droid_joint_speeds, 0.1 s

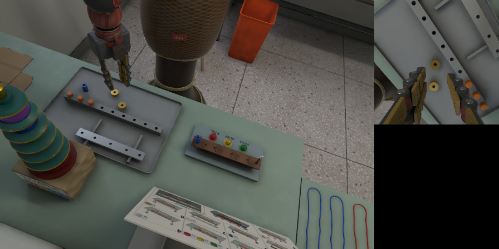R joints 20 17 40 94 1 30 -63, 519 -171 154, 0 1 -100, 66 -75 -1, 34. Torso joints 340. Base. Camera 1016 -1 743, -53 8 -84, -6 99 13

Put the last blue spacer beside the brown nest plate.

[0.46, 0.06, 0.03, -0.03, 0.02, -0.07, -0.08, 0.74, 0.000, 0.000, 0.000, 0.00]
